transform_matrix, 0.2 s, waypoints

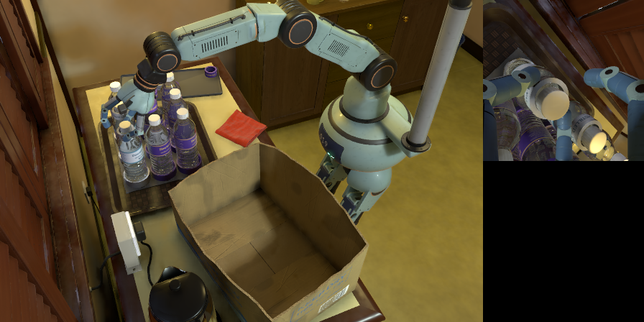R 778 -25 217, 54 -11 -84, 23 -94 27, 53, tips 0 -36 147, 28 17 146, -30 19 147. Base. Camera 847 907 1021, -28 -62 -73, -91 41 0
matrix: 0.811 0.231 0.537 0.778 0.337 -0.935 -0.108 -0.025 0.478 0.269 -0.837 0.217; gripper: 0.053; thumb: 0.000 -0.036 0.147; index: 0.028 0.017 0.146; middle: -0.030 0.019 0.147
base: 0.000 0.000 0.000

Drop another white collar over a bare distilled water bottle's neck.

gripper: 0.067; thumb: 0.000 -0.042 0.147; index: 0.035 0.020 0.147; middle: -0.035 0.021 0.147
